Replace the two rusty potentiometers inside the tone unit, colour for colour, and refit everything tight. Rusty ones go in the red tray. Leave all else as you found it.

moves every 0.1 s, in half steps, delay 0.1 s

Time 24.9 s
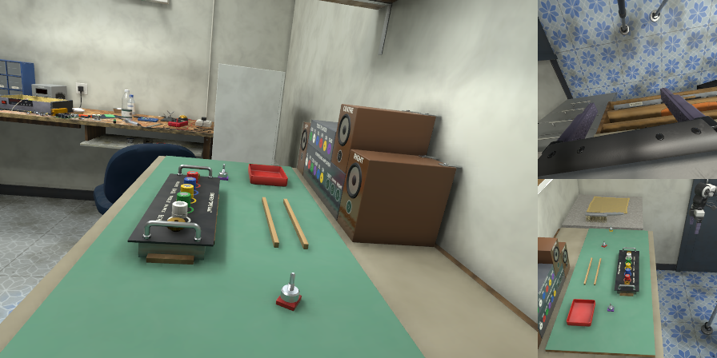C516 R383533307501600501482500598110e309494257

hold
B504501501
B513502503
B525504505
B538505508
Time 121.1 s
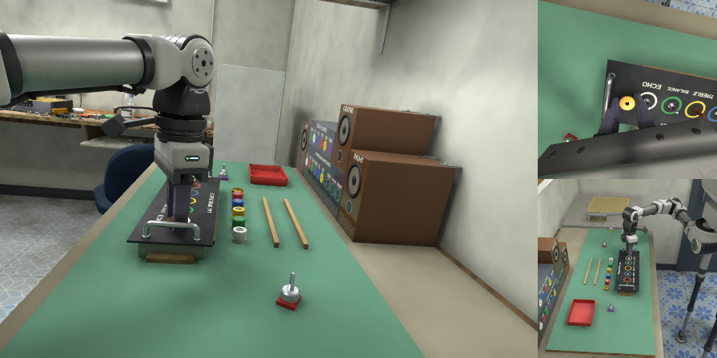C516 R472552364500600500444500583024e415506293

R498500499500484500500
hold
hold
R498500499499500502510
R498500499499500502504
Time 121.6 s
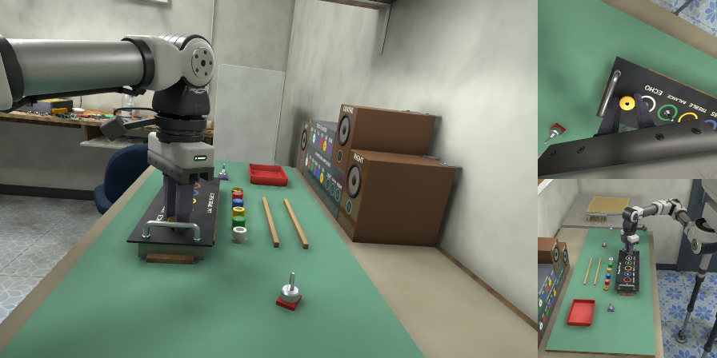C516 R472552364501600500434500575024e416508293

hold
hold
hold
hold
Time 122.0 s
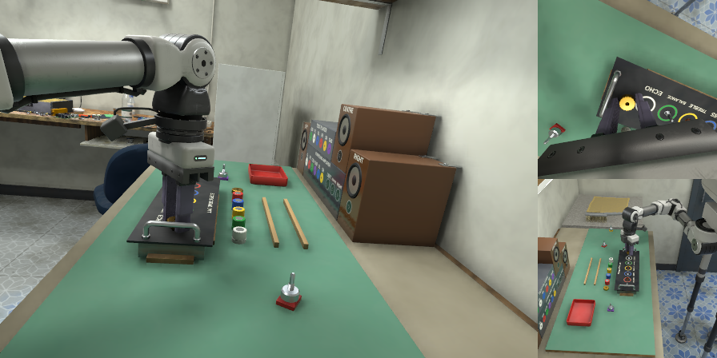C516 R472552364500600500433500575028e416508293

R500500500500506500500
R500500500500532500500
R500500500500564500500
R500500500500590500500
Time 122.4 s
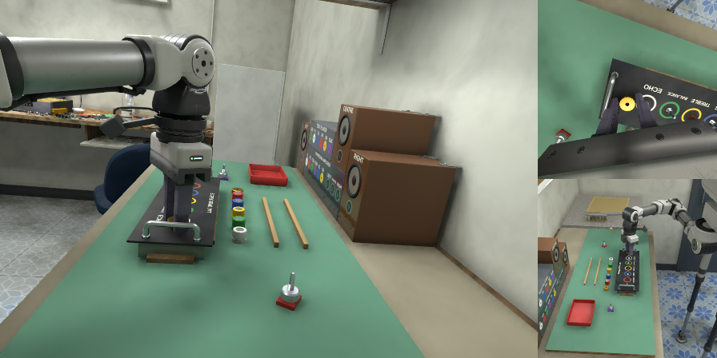C516 R472552363500600500446500584028e416507293

R500500500498604499500
R500500500498612499500
R500500500501614498500
R500498500501614498500
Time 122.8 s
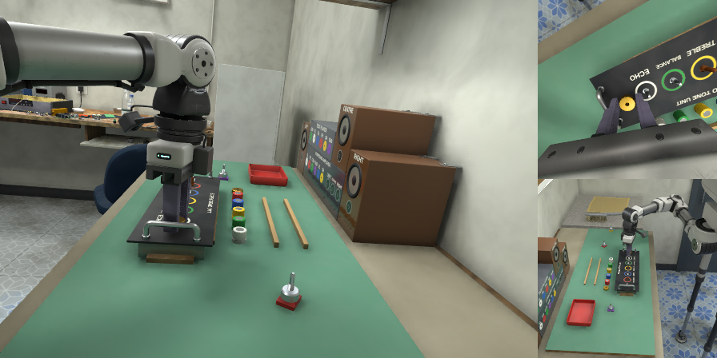C516 R472552364500600499520501598028e415502293

R500500500500614500500
R500500500500614500500
R500500500500614500500e490458507
R499500502500614500500
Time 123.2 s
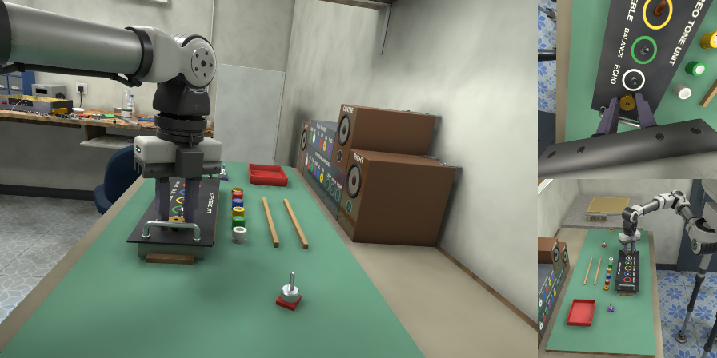C516 R472552363500600500586500551028e413495294

R500500500498614499500
R500500500498612499500e495484504
R500500500498612499500e498500499
R502500501501614498500e498500499
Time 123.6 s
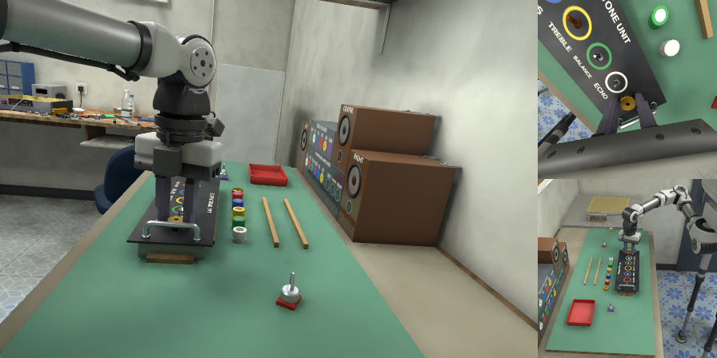C516 R472552364500600500596500471028e411488296

R500500500501614498500e500506497
R500500500498614499500
R500500500498614499500e503506500
R500500500500614500500e501506498
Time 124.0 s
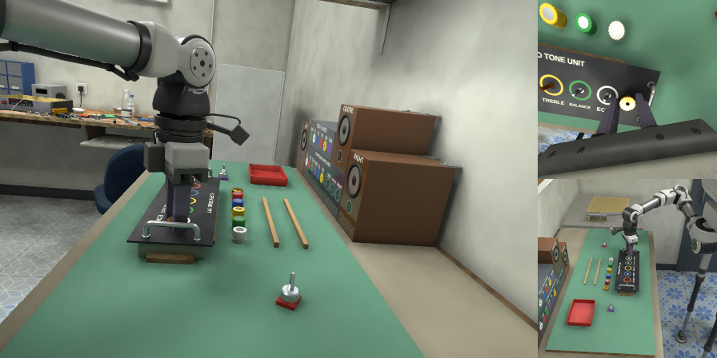C516 R472552364500600500542500409028e411487296

R500500500500614500500e497496500
R501500498498614499500e500500500
R500500500498612499500
R500500500500612500500e501506498
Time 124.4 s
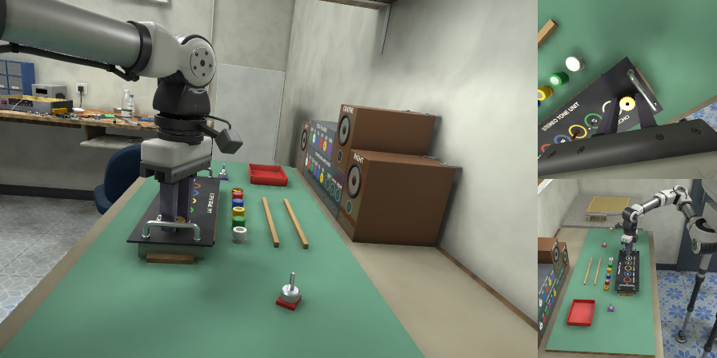C516 R472552364500600500461500408028e411488296

R500500500500612500500e501506498
R500500500500600500500
R500500500498580499500e503504500
R500500500498546499500e506522495
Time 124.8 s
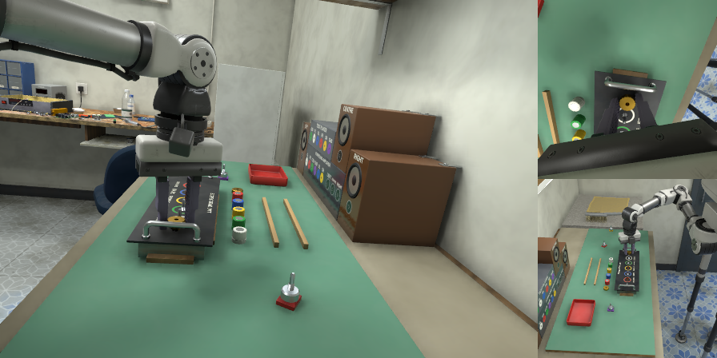C516 R472552363500600500408500460028e411487296

R500500500500516500500
R500500500
hold
R500500500500500500471
hold
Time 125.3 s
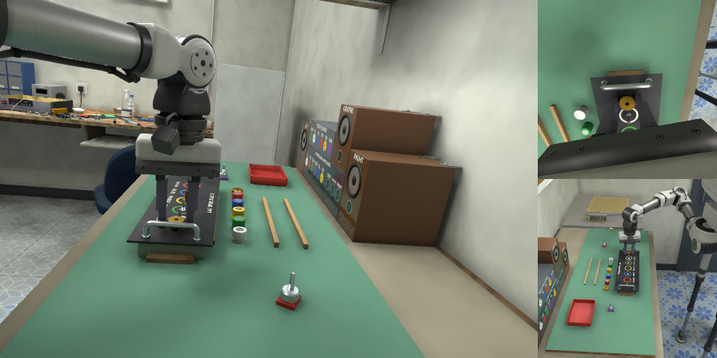C516 R472552363500600500404500473028e412490295

hold
hold
hold
hold
R500500500500494500500
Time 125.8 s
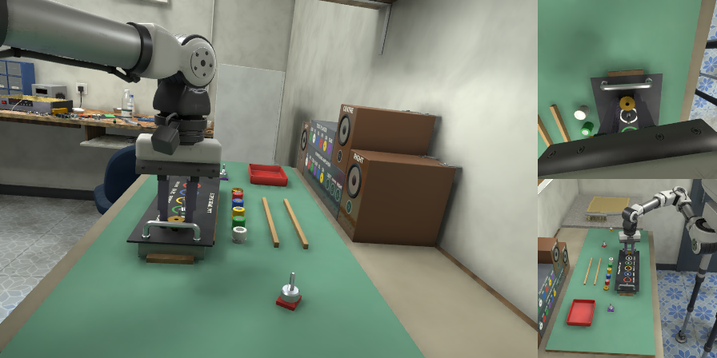C516 R472552363500600500404500473024e412490295

R500500500500468500500
R500500500500438500500
R500500500500412500500
R500500500502396501500
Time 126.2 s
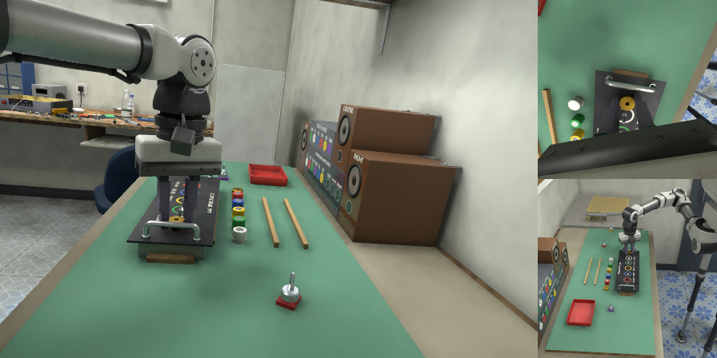C516 R472552363500600500417500444024e412492295

R500500500502388501500
R500500500502386501500e509540494
R500500500500386500500
R500500500500386500500
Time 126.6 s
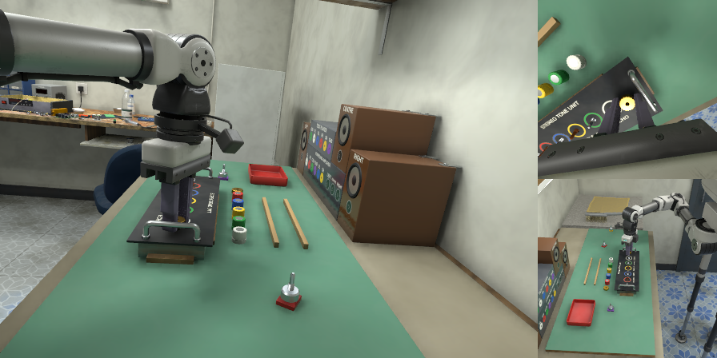C516 R472552363500600500484500401024e414499294

R500500500502386501500
R500500500500386503500
R500500500499386502500e504508501
R500500500500386500500e499492502
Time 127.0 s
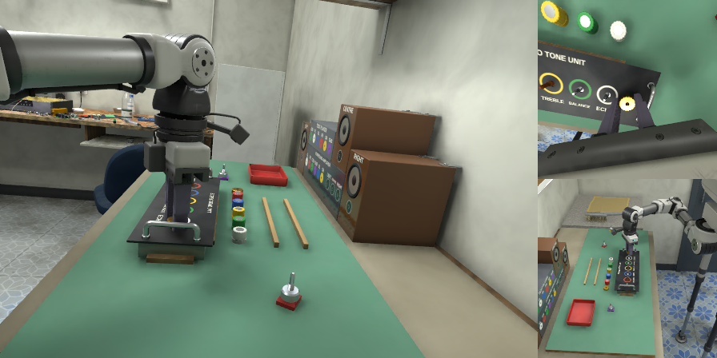C516 R472552364500600500562500422024e415505293

R500500500502386501500
R500500500502386501500
R500500500502386501500e499494502
R500500500500386503500
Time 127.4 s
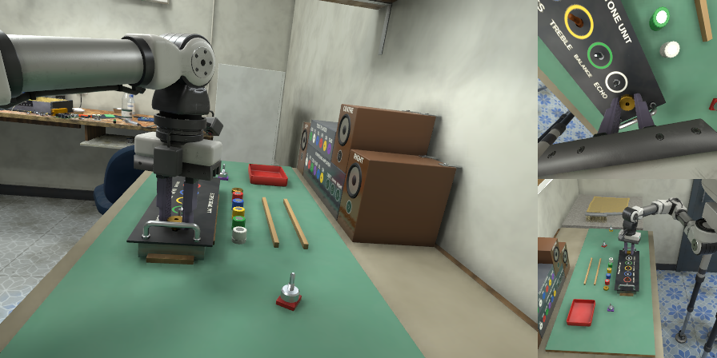C516 R472552364500600500600500494024e416506293

R500500500499388502500
R500500500500386503500e502496501
R500500500500386503500e497482500
R500500500499386502500
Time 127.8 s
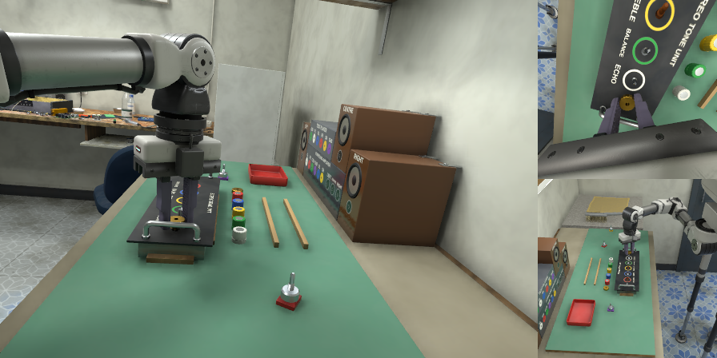C516 R472552364500600500572500570024e415506293

R500500500499386502500
R500500500499386502500e498494499
R500500500499386502500e499484502
R500500500499390502500
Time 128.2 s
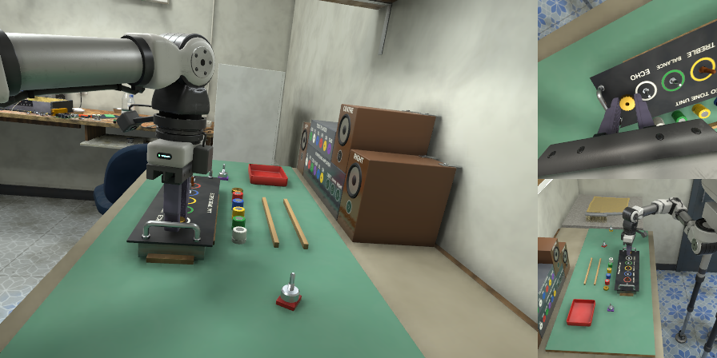C516 R472552364501600500496500600024e415506293

R500500500499402502500
R500500500499420502500
R500500500500452500500
R500500500500482500500
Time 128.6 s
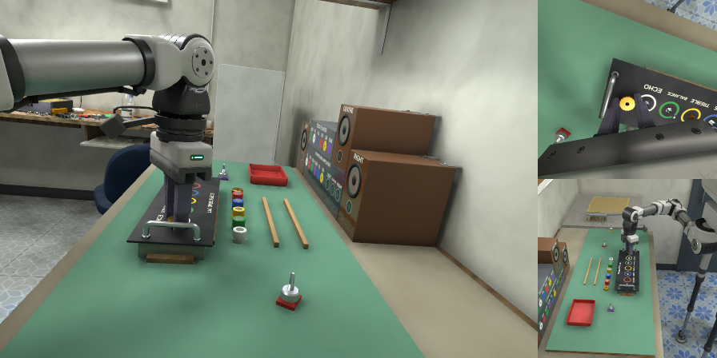C516 R472552364500600500436500577024e416508293

hold
hold
R500500500500500500510
R500500500500500500504
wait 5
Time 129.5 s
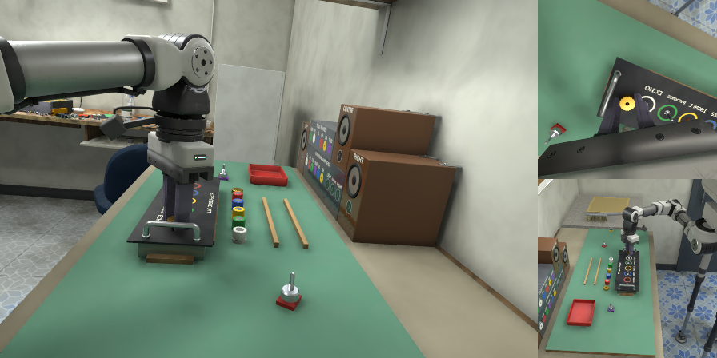C516 R472552364500600500434500575024e416509293

hold
R500500500500520500500
R500500500500554500500
R500500500500584500500
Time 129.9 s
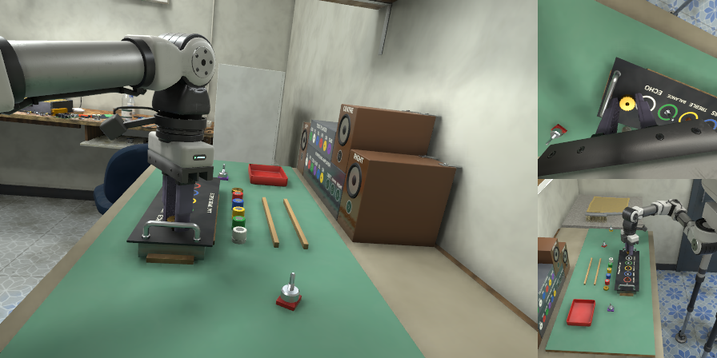C516 R472552364500600500438500578028e416508293

R500500500500602500500
R500500500500610500500
R500500500498612499500
R500500500498614499500
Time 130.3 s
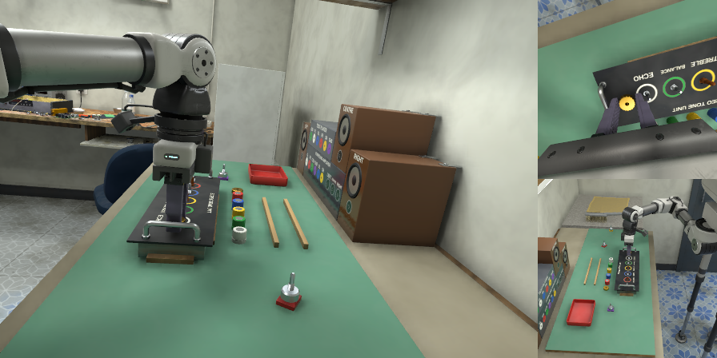C516 R472552364500600500503500600028e415503293

R500498500500614500500
R500498500501614498500
R500500500501614498500
R500500500500614500500
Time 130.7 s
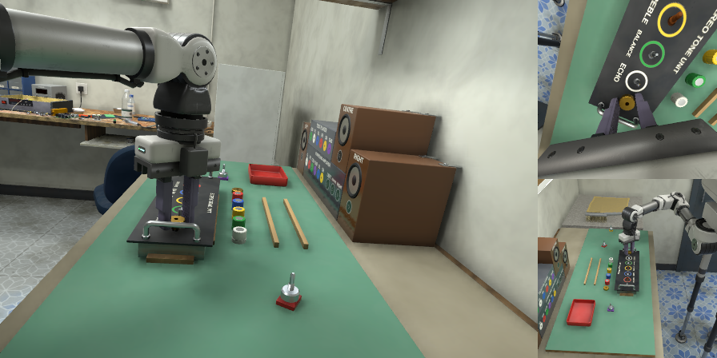C516 R472551364500600500576500565028e413497294

R500500500500614500500
R500500500498612499500e490456510
R500500500498612499500e495482504
R500500500500614500500e497496500
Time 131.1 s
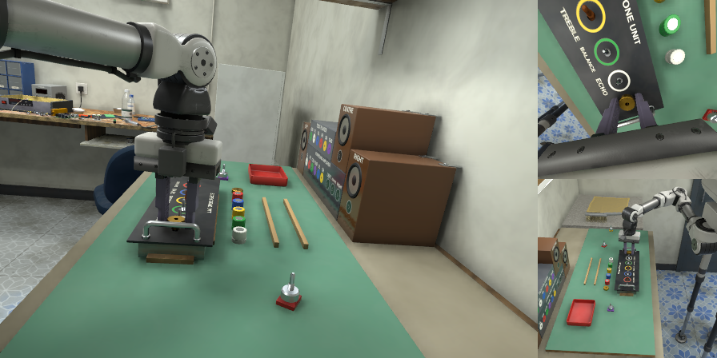C516 R472552364500600500599500488028e412489295

R500502500500614500500e496490502
R500500500498614499500e500498500
R500500500498614499500e498498499
R500500500501614498500e500508497
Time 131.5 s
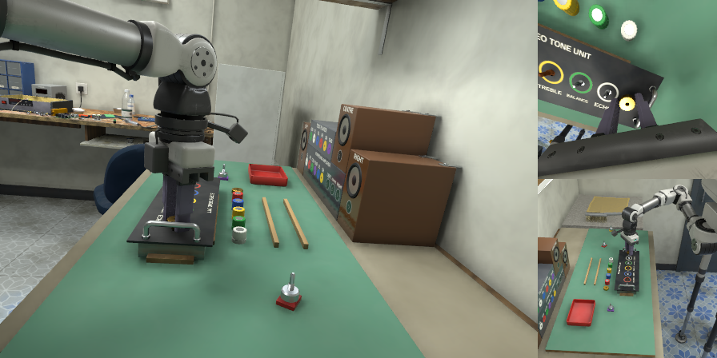C516 R472552363500600500557500418028e411488296

R500500500498614499500e498502496
R500500500498614499500e500500500
R500500500500612500500e501506498
R500500500500612500500
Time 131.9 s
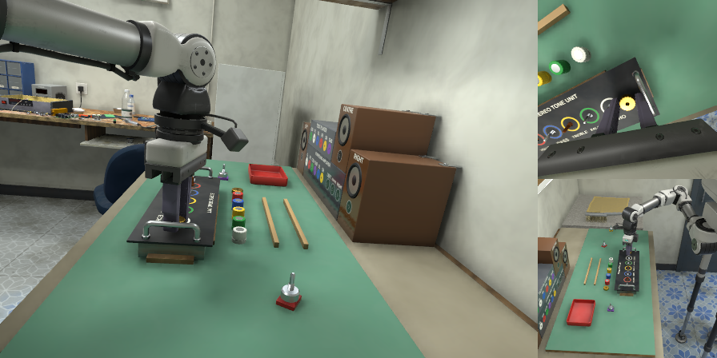C516 R472552364500600500478500403028e411488296

R500500500500614500500e500498500
R500500500498608499500e502500501
R500500500498598499500e499496502
R500500500500572500500e500500500
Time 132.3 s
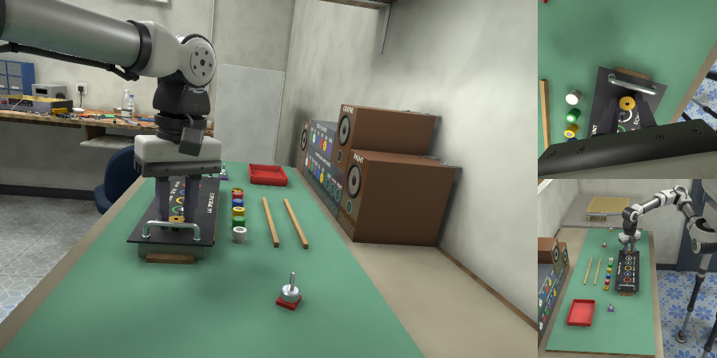C516 R472552364500600500414500449028e411488296

R500500500500534500500
hold
R500500500500500500500
hold
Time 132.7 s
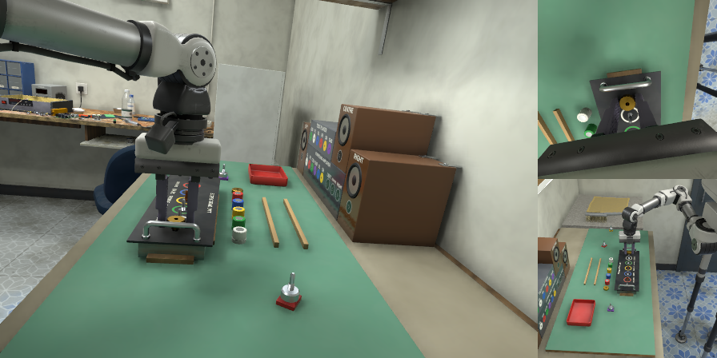C516 R472552363500600500402500480028e411487296

R500500500500500500471
hold
hold
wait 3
R500500500500480500500
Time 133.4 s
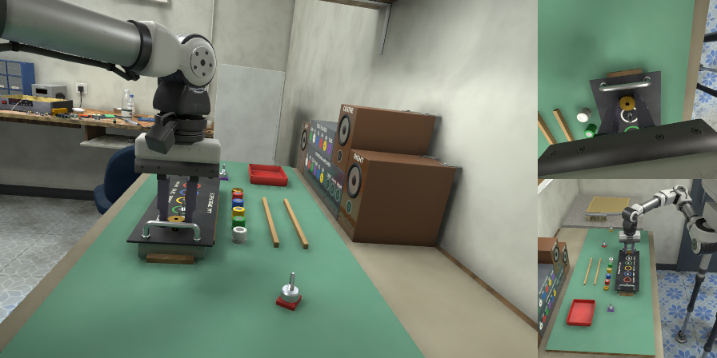C516 R472552363500600500402500480024e411487296

R500500500500448500500
R500500500500418500500
R500500500502398501500
R500500500502388501500e509542492
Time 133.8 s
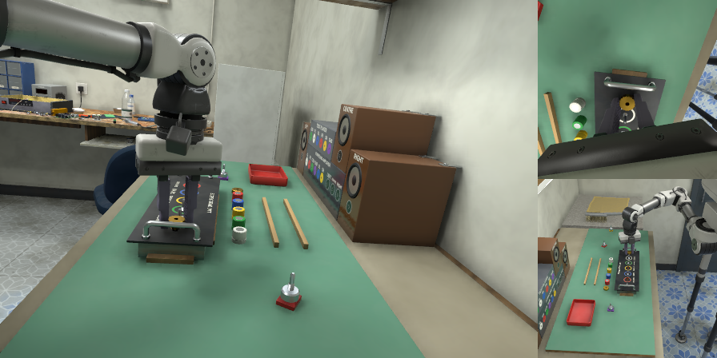C516 R472552363500600500414500448024e412491295

R500500500500386500500
R500500500500386500500
R500500500502386501500
R500500500500386503500
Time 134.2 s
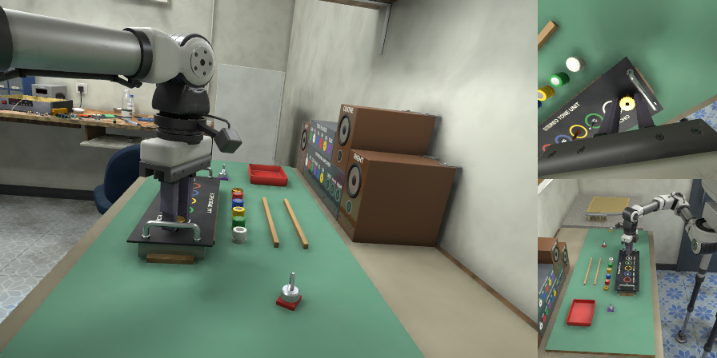C516 R472552363500600500480500402024e414498294

R500500500499386502500
R500498500500388500500
R500498500500388500500e502520497
R500500500500386500500e498498499
